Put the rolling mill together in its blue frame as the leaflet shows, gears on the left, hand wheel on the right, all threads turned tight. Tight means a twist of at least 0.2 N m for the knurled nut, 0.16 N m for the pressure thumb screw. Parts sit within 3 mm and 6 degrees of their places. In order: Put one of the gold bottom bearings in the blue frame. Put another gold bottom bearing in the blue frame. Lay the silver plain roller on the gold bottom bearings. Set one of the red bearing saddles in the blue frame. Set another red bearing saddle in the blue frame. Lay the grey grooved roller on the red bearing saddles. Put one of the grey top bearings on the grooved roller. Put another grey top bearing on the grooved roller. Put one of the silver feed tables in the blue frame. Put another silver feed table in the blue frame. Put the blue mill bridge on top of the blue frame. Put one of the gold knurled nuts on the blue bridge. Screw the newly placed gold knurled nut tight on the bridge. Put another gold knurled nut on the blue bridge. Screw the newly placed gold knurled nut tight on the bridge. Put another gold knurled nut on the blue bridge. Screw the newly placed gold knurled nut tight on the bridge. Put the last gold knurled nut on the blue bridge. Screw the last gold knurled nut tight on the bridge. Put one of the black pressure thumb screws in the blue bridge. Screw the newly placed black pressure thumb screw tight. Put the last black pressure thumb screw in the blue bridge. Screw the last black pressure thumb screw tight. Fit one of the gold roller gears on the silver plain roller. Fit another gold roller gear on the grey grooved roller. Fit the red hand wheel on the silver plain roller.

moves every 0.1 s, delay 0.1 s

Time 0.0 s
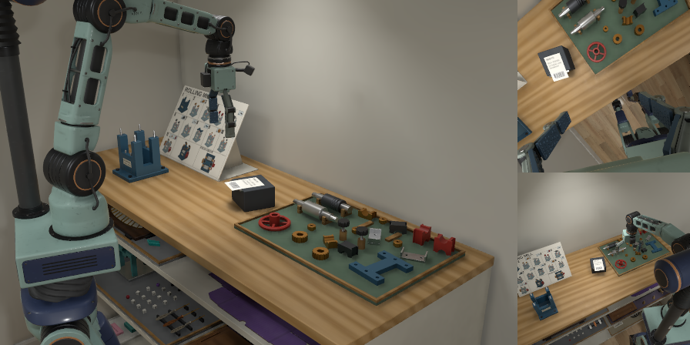C521 R470621654500600500536500407138e409534594

hold
B502501505
B506502519
B511504536
B515506550
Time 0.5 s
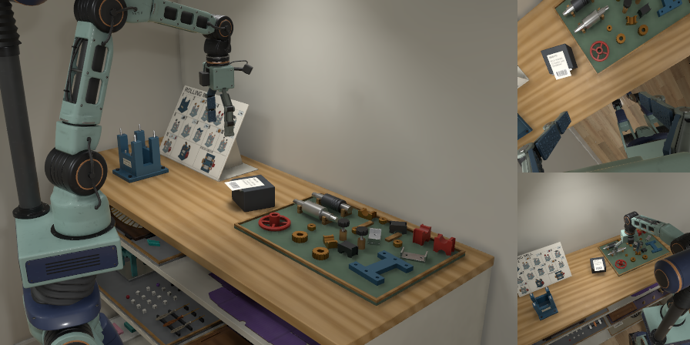C521 R467621661500600501541501409138e409534597

B519507560
B520508564
B519508561
B516507553
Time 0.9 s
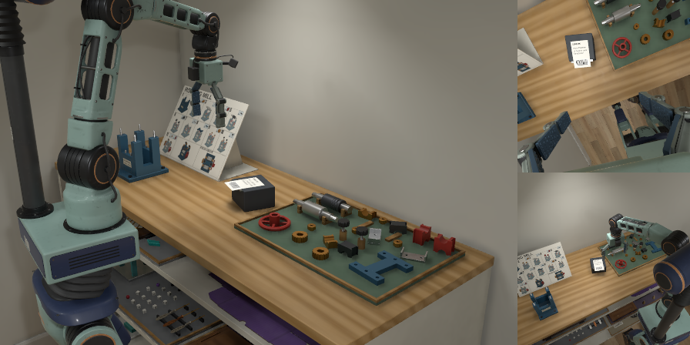C521 R457621679500600500555500417138e410534605

B512504539
B506502522
hold
hold
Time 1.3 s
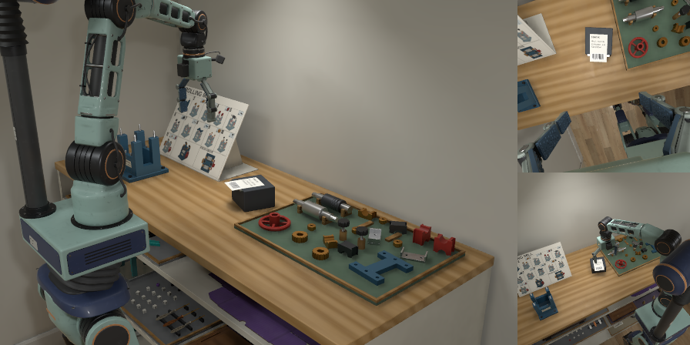C521 R449621689500600500563500423138e410534613

hold
hold
hold
hold
R507503499
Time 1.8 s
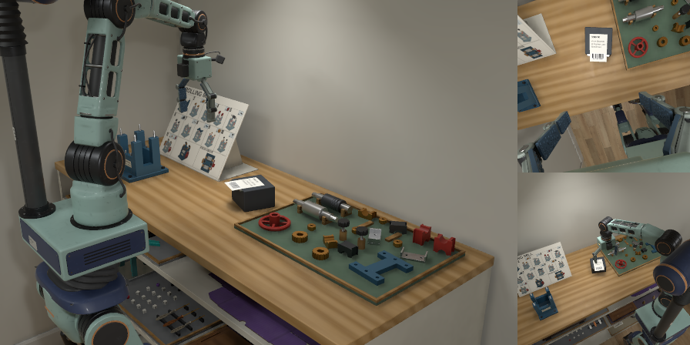C521 R449621689500600500563500422138e410534612

R516507498501499499491
R530513497503499497500
R542519495504499496483
R551523493505498496500
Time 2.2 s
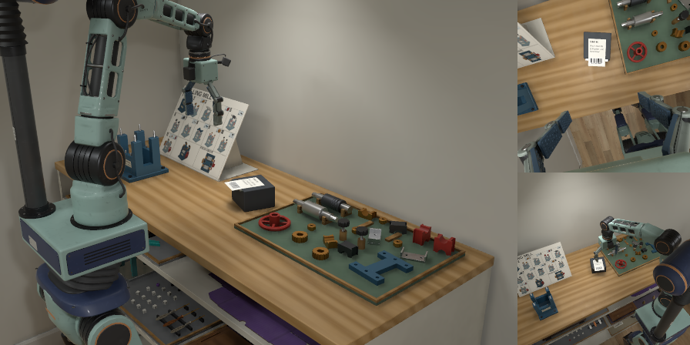C521 R459625688503600503564501423126e413535614

R555524493505498495492
R555523493505498495500
R556524494505498495490
R556524494505498494500
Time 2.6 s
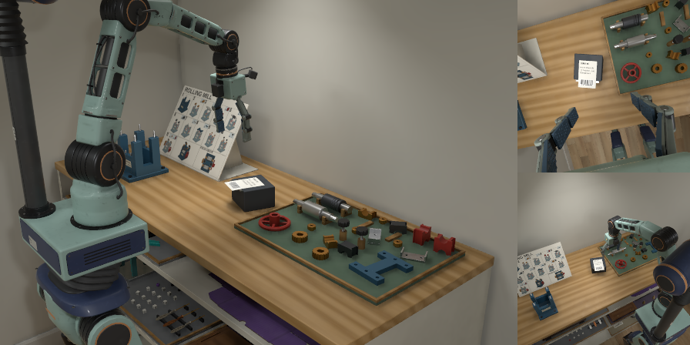C521 R480634685508599509566502425113e419537617

R556525494505499494490
R555524493505499494500
R556524493505498494490
R556524494506498494500
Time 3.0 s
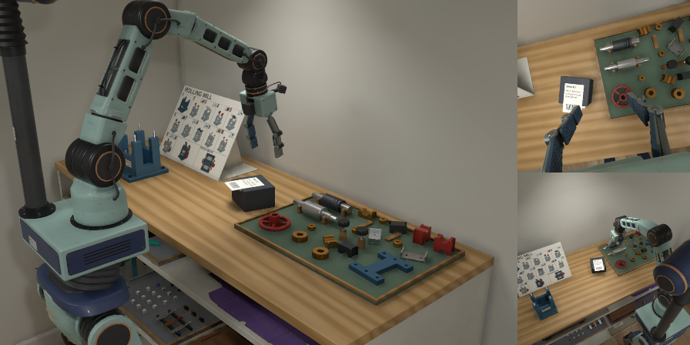C521 R507647682516597517569502427096e435545621

R556524494506498494490
R555524494505498494500
R555524494505498494490
R555524495505498495500
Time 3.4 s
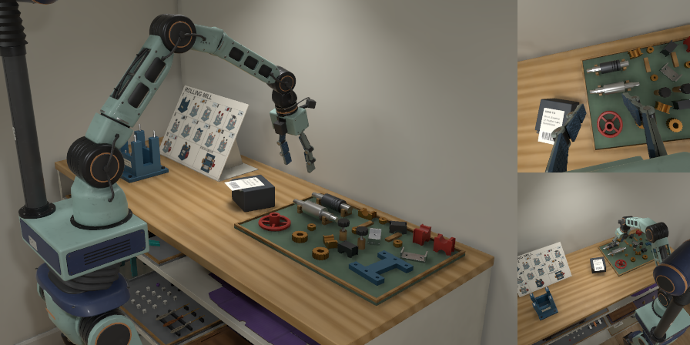C521 R532657679522594525571502430081e451555622

R556524494505499494490
R555524495505499494500
R552523495505498494493
R546520496505499495500
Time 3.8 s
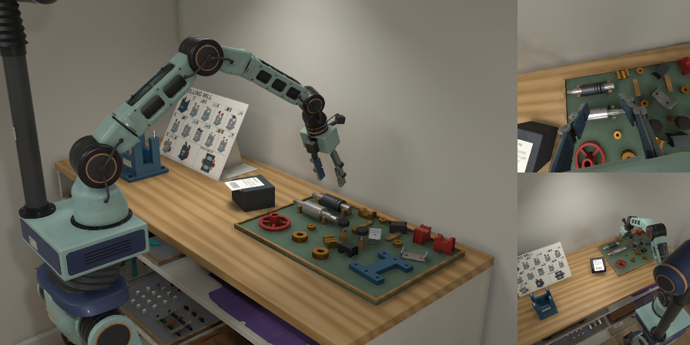C521 R556668677528591531573501431065e467570619

R537516497504499496497
R526511499503499496500
R517507500
R511503500502500498500
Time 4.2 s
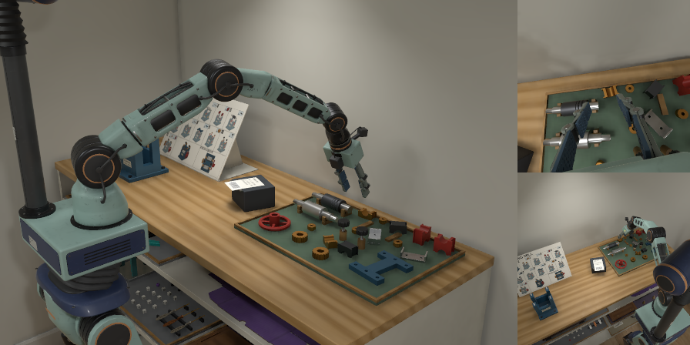C521 R571675675532588536574500433059e475581617

R506502500
R503501500
hold
hold
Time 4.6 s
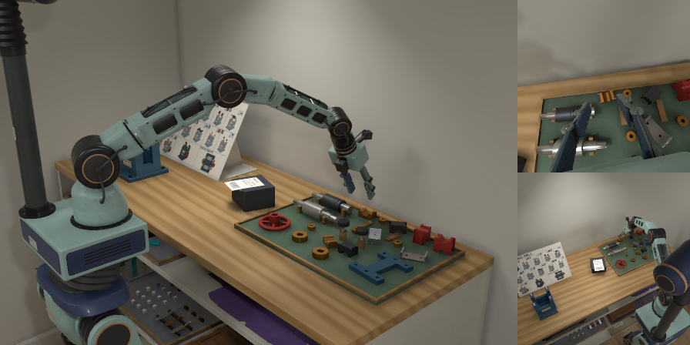C521 R574675675533587537574500433059e475582616

hold
hold
R503506502
R507514505
R511524508
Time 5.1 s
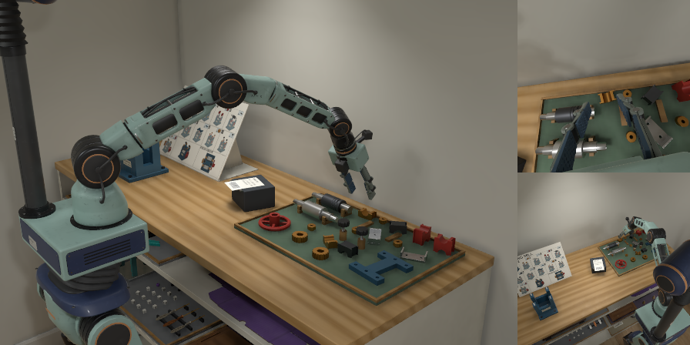C521 R574676675534587537574500433059e476583617

R514528510
R512528510
R511524510
R508518508
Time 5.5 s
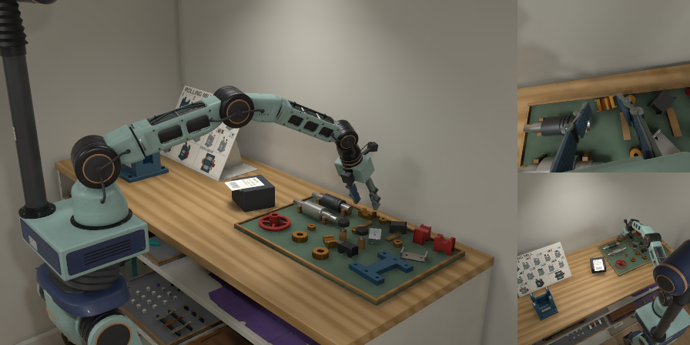C521 R580688679533587537574501433059e481602621

R505513505
R502506503
hold
R500500500
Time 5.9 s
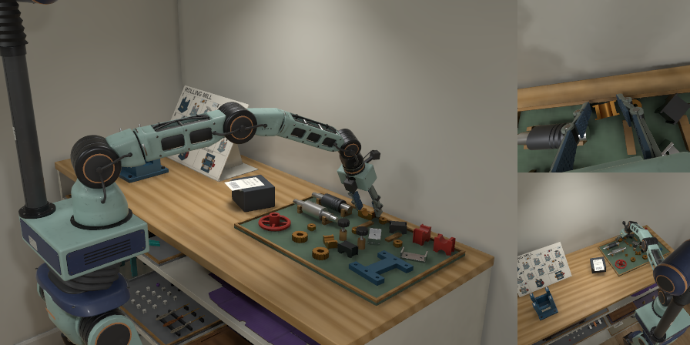C521 R582693681533587537574500433059e481607622

R500500500500500500480
R500500500
hold
hold
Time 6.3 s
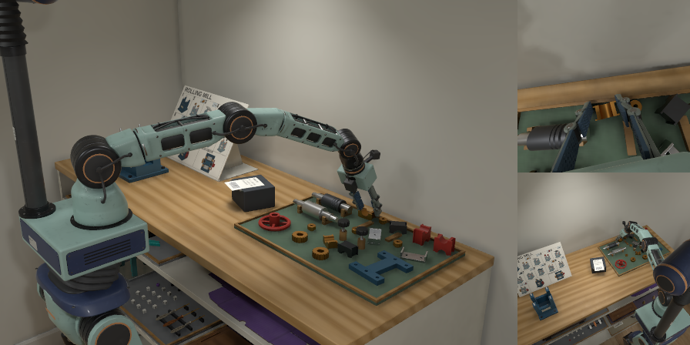C521 R582693681533587537574500433050e481607622

hold
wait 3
R500494500
R500487501
R501473501
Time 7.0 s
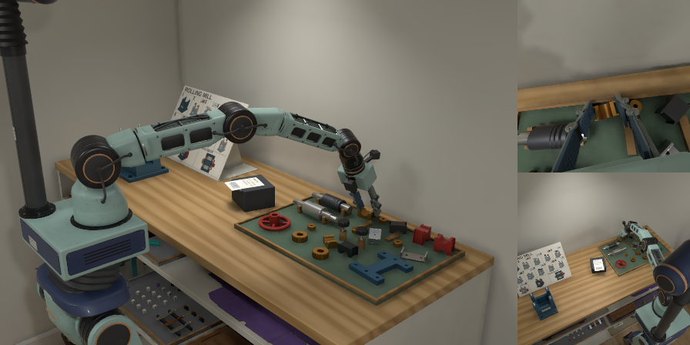C521 R582692681533587537574500433049e481606622

R500464500
R500464500
R500470500
R501479500
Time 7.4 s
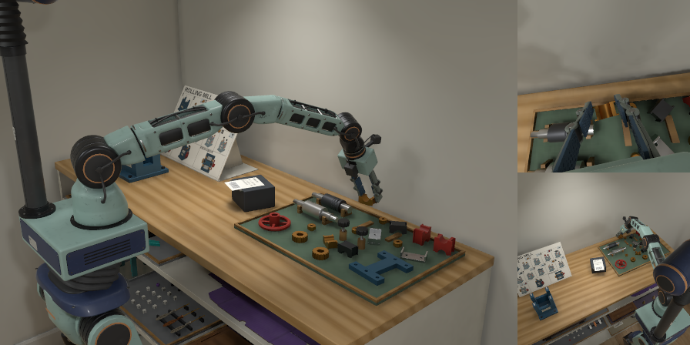C521 R582679682534587537574500433049e480599621

R500487500
R500494500
hold
hold
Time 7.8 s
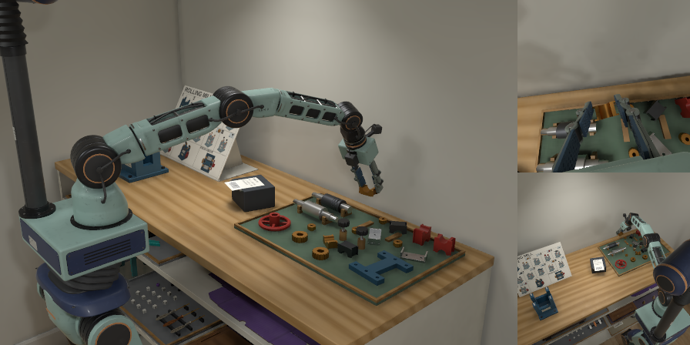C521 R582673682533587537574500433049e479597621

hold
hold
B500504500
B500510500
B500516500
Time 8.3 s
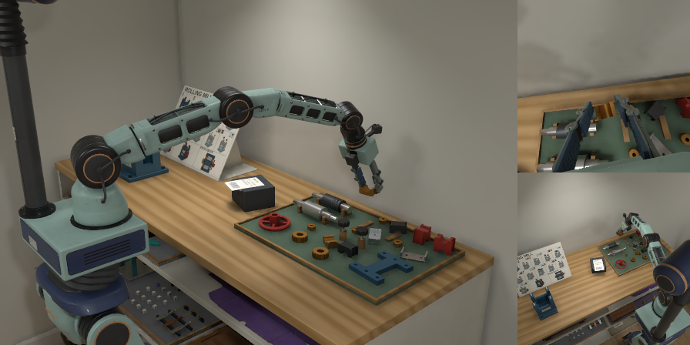C521 R581673682533587537574500433049e478597623

B500522500
B500528500
B500531500
B500533500
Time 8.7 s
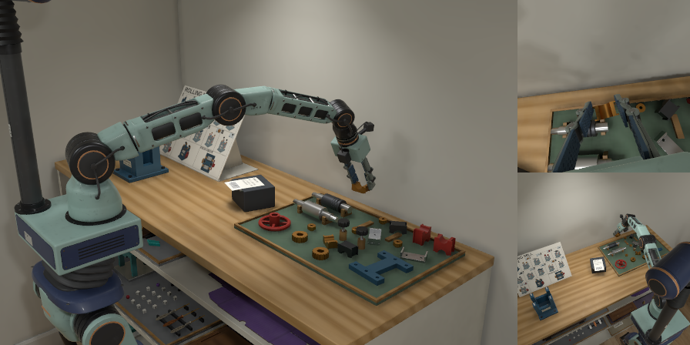C521 R576673689533587537574500433049e473597629

B500533500
B500533500
B500530500
B500526500
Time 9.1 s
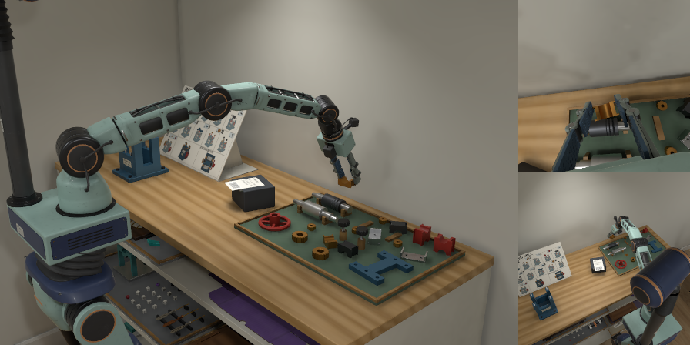C521 R565673702533587537574500433049e462597643

B500521500
B500515500
B500508500
hold
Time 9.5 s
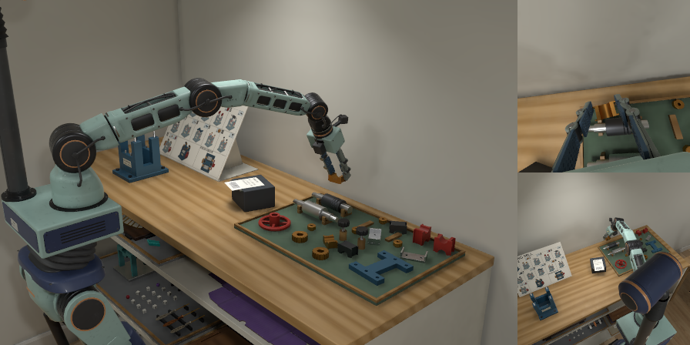C521 R560673709534587537574500433049e457597648

hold
hold
hold
hold
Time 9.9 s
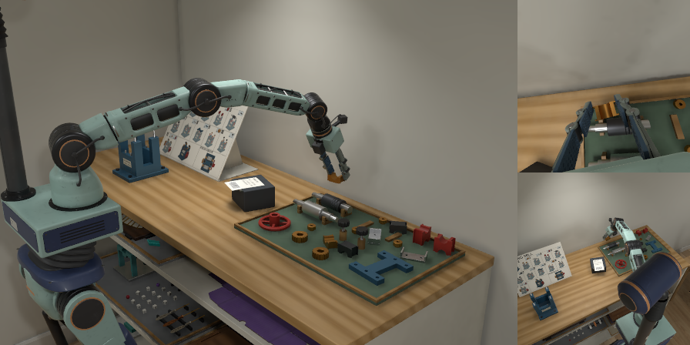C521 R560673708533587537574500433049e457597648

hold
R492499503499498500500
R482498508498495501500
R468495516498491501500
R455495522497486501500
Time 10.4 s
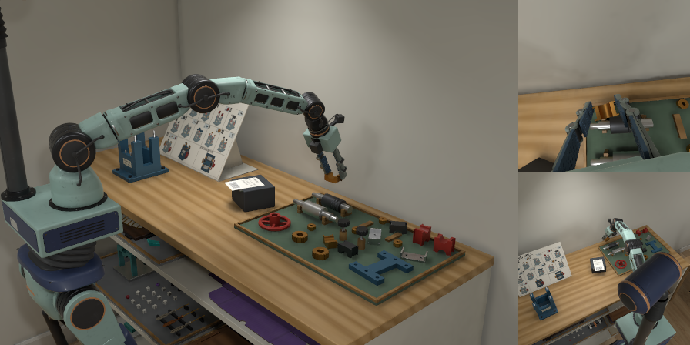C521 R555673711531587537577499437049e455590649

R446495526497484501500
R443495528497482502500
R442496529497482502500
R442497528498482503500
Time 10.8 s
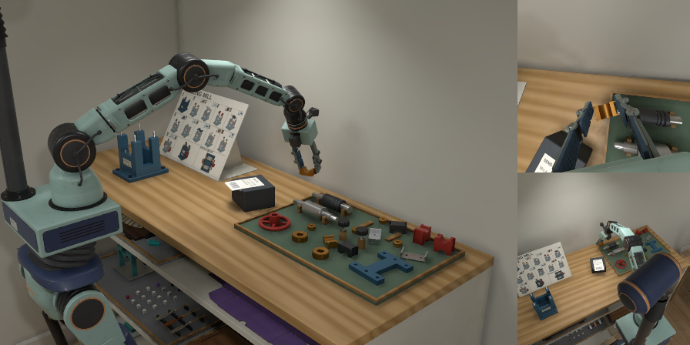C521 R531671723521589540591498458049e447576651

R441498529498481503500
R442499528498481502500
R442500528498482502500
R443501528499482502500
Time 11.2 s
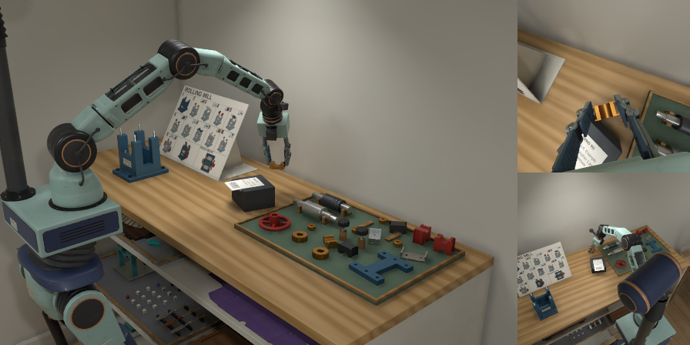C521 R509670734509591541598499481049e442571652

R442503528499482501500
R443505528500482501500
R443506528500482502500
R444508527500482502500
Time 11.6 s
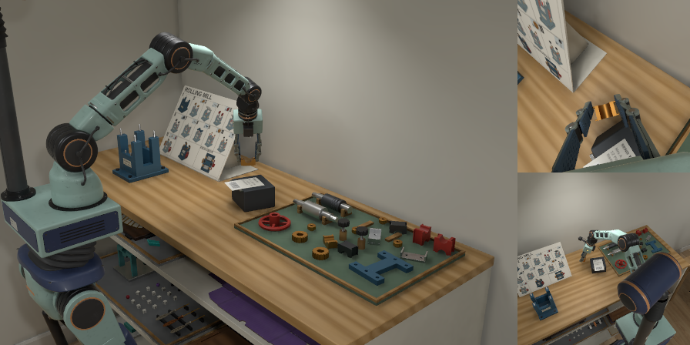C521 R480672748495591541599500512049e437569658

R444511527501483502500
R444513527502483502500
R445514527503483501500
R444515528504483501500
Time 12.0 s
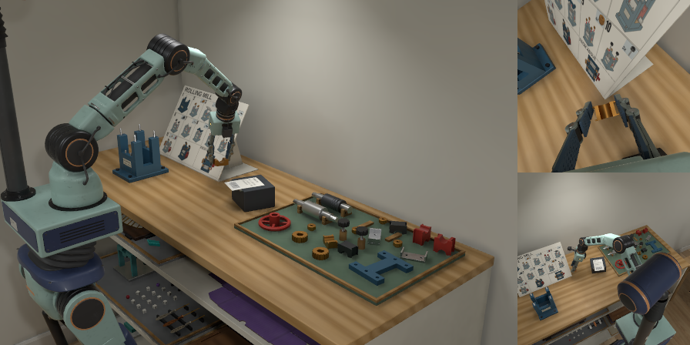C521 R455678760482590539592502538049e434572665

R445514527504484502500
R448515525504485502500
R460520520504488501500
R472524513504491501500
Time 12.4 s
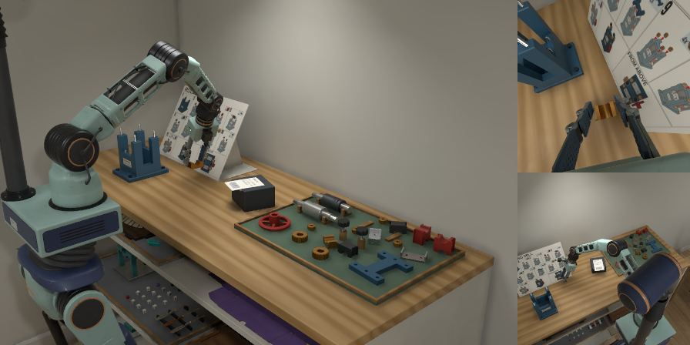C521 R432685771471588538581501559049e433580673

R487520506
R497514502
R500507500500500500500
hold
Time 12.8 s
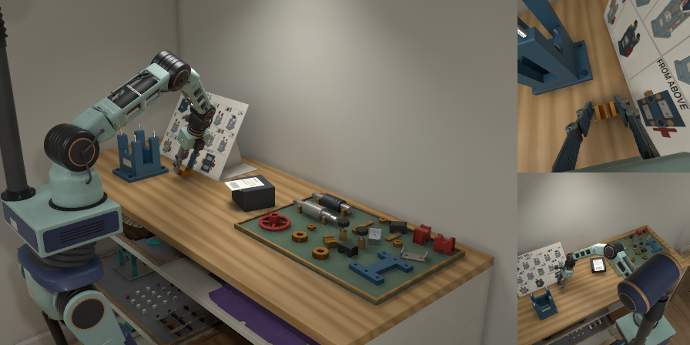C521 R427693774468587539577500564049e434585675

hold
R501499499
hold
hold
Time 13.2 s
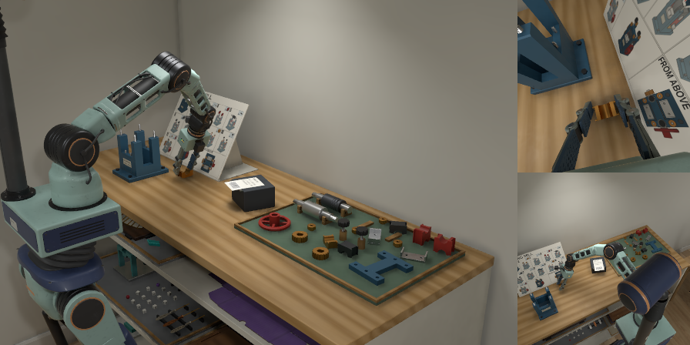C521 R427693774468587538577500564049e434585675

hold
hold
R501499499
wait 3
R500501500
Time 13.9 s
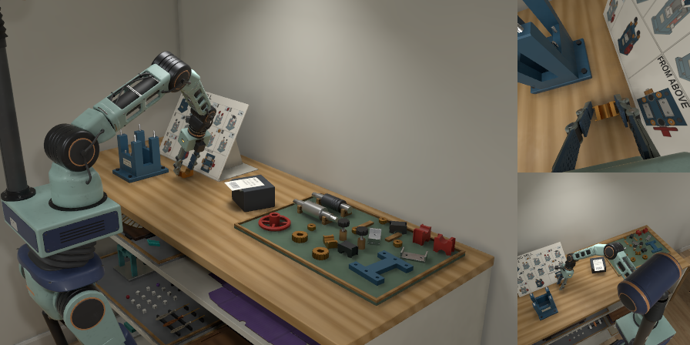C521 R427693774468587538577500564049e434585675

R500503500
R500505500
R500505500
R500505500
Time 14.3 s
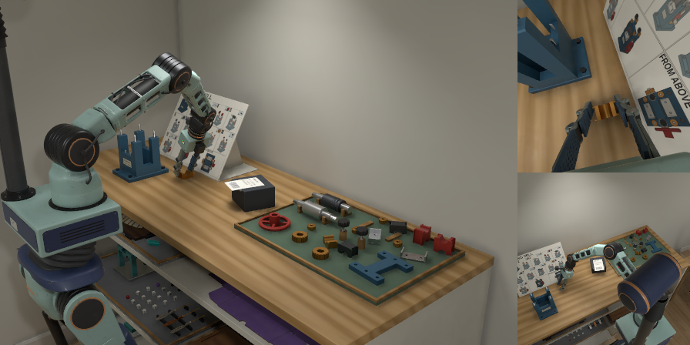C521 R427695774468587538577500564049e434586675

R500505500
R500499499
hold
hold
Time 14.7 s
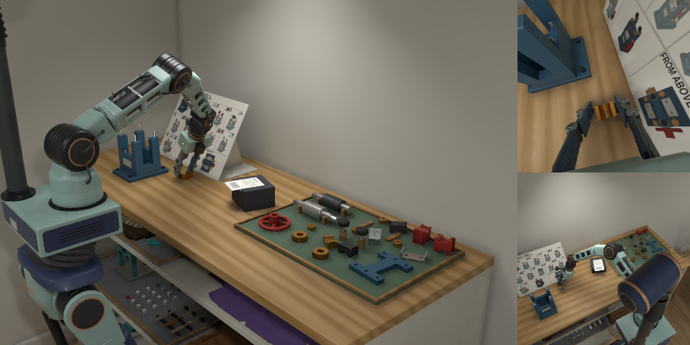C521 R427695773468587538577500564049e434586675

hold
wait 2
R500500500500500500512
hold
hold
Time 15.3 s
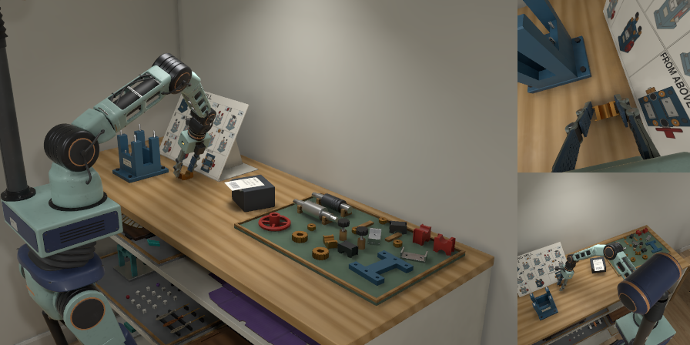C521 R427695774468587538577500564052e434586675

R500500500
hold
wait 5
R502493497
R505485494499502500497
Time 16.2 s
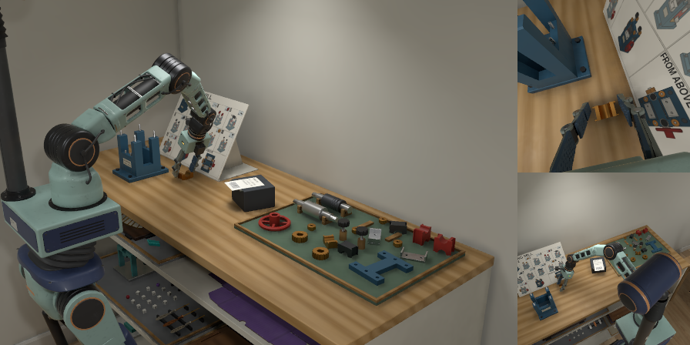C521 R427694773468587538577500564061e434586675

R508478492496511500500
R507478491491521500495
R502485495489528499500
R499496500489532499497
